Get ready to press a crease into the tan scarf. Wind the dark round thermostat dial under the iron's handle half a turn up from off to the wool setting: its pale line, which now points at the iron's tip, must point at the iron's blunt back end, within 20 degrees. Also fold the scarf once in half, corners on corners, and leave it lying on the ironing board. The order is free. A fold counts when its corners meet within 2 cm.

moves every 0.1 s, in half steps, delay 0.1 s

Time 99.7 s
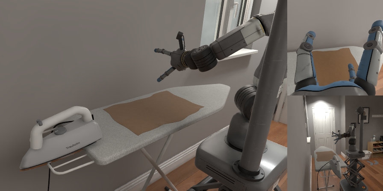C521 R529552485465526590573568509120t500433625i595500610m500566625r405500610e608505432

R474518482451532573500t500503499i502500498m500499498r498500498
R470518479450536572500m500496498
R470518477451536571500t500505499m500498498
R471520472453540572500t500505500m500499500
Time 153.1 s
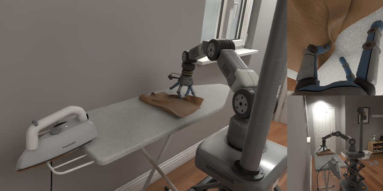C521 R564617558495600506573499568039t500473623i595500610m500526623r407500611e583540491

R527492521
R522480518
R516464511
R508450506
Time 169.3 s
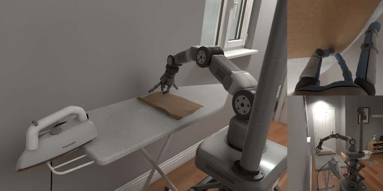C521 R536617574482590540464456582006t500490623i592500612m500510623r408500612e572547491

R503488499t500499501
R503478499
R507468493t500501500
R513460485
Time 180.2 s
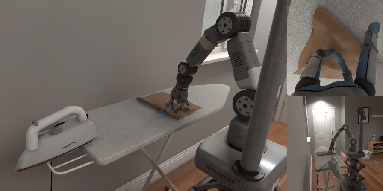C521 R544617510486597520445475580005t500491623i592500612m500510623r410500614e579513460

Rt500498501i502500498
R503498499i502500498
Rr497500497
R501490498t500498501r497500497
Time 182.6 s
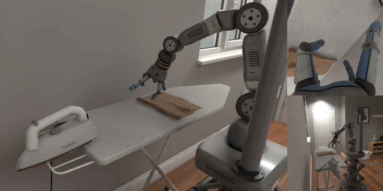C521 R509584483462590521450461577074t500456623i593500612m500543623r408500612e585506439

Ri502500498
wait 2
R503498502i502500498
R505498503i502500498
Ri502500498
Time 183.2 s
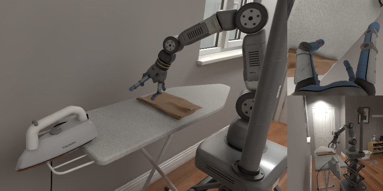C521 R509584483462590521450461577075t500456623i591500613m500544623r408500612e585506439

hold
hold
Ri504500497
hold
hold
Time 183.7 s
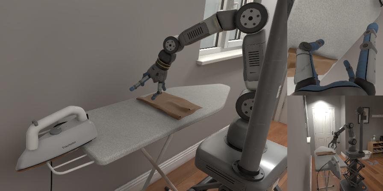C521 R509584483462590521450461577075t500456623i592500613m500544623r408500612e585506439

Ri503500497
Ri503500497
Ri503500497
Ri502500498
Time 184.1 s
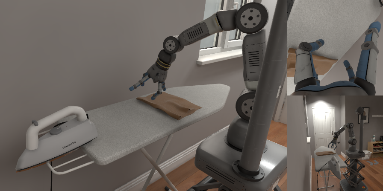C521 R509584483462590521450461577075t500456623i593500612m500544623r408500612e585506439

hold
hold
Ri502500498r498500498
Ri502500498
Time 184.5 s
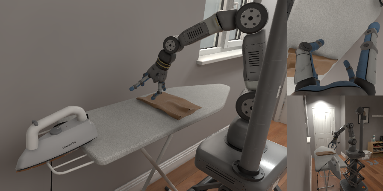C521 R509584483462590521450461577075t500456623i591500613m500544623r408500612e585506439

Ri502500498
Rr498500498
hold
Ri504500497
hold
hold
Ri503500497
Ri503500497
Ri503500497
Ri502500498
hold
hold
Ri502500498
Ri502500498
Ri502500498
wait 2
Ri504500497
done
